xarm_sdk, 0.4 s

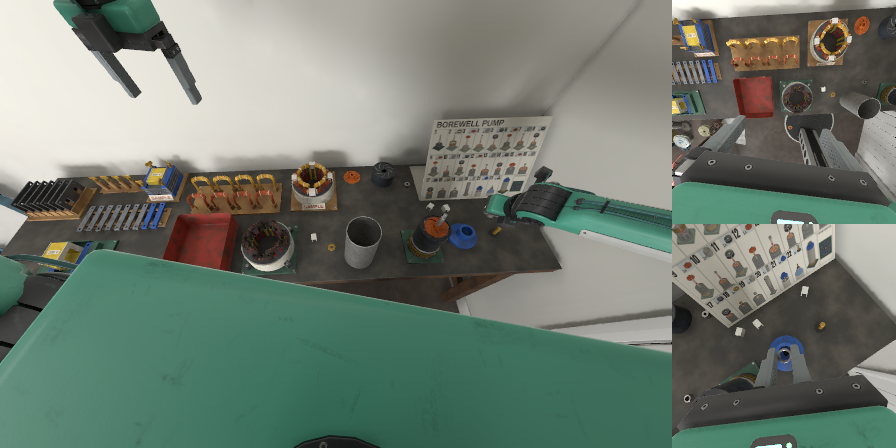R 566 -386 189, 50 -11 -86, -20 -98 1, 20. L 460 384 526, 0 0 -100, 0 -100 0, 110. Base. Camera 120 12 750, 49 9 -86, 18 -98 0
right.set_servo_cartesian([566.0, -385.6, 188.7, 179.6, -31.0, -11.1])
right.set_gripper_position(152)
left.set_servo_cartesian([460.1, 384.5, 525.9, 179.9, 0.1, 0.0])
left.set_gripper_position(850)
base.move(0.0, 0.0, 0.0)

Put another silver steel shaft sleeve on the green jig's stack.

right.set_servo_cartesian([536.7, -302.4, 236.2, 179.9, -30.6, 4.2])
right.set_gripper_position(84)
left.set_servo_cartesian([459.9, 384.7, 525.6, 179.9, 0.0, 0.1])
base.move(0.0, -0.2, 0.0)
